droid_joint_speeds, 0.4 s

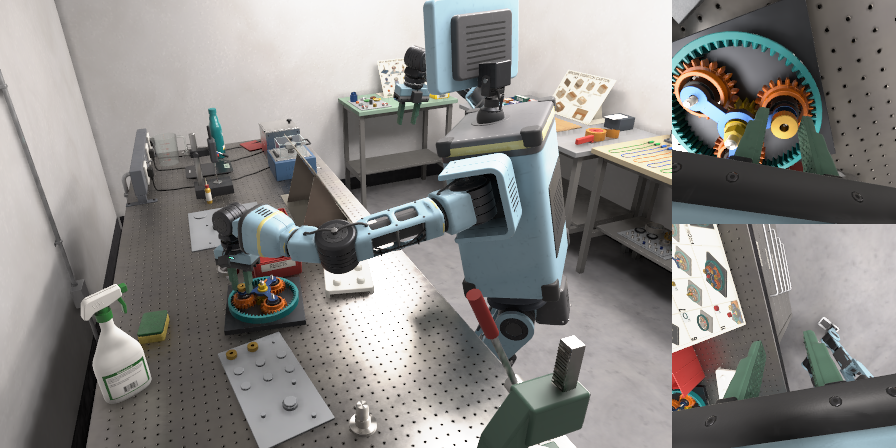R joints 130 54 -77 118 -69 109 112, 367 -250 365, 19 -1 -98, -69 -72 -12, 41. L joints 86 45 -64 54 -108 94 -79, 580 463 78, 0 0 -100, 100 9 0, 33. Torso joints 494. Base. Camera -192 1319 833, 43 -78 -46, -89 -46 -5

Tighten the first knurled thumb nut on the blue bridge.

[-0.01, 0.00, -0.01, 0.00, -0.01, -0.01, 0.00, 0.62, -0.11, -0.05, 0.24, -0.02, -0.17, 0.08, 2.02, 0.70, 0.002, 0.000, 0.000, 0.000]
